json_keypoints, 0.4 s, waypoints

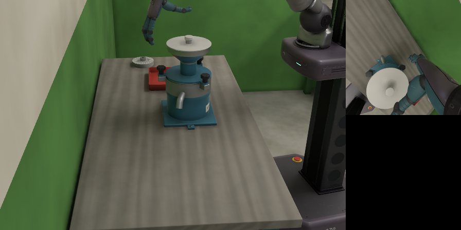R 635 63 334, -59 -5 -81, 80 7 -59, 96, tips 15 -37 106, 21 130 107, 4 130 108, -13 131 105, -31 125 83. Base. Camera 996 1455 784, -22 -85 -48, -97 25 0
{"arm": {"points": [705.8, 69.3, 431.0, 588.7, 58.5, 368.3, 682.0, 67.0, 299.9], "thumb": [15.1, -36.6, 106.1], "index": [21.1, 129.7, 107.2], "middle": [3.8, 130.0, 108.0], "ring": [-12.7, 130.8, 104.7], "little": [-30.7, 125.2, 83.2]}, "base": [0.0, 0.0, 0.000]}

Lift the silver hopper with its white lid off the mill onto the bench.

{"arm": {"points": [677.8, 65.5, 396.9, 561.5, 55.0, 332.7, 655.7, 63.9, 265.5], "thumb": [15.1, -31.6, 111.1], "index": [21.1, 123.5, 112.2], "middle": [3.8, 124.8, 113.0], "ring": [-12.7, 123.7, 110.9], "little": [-29.4, 119.3, 89.4]}, "base": [0.0, 0.1, 0.000]}
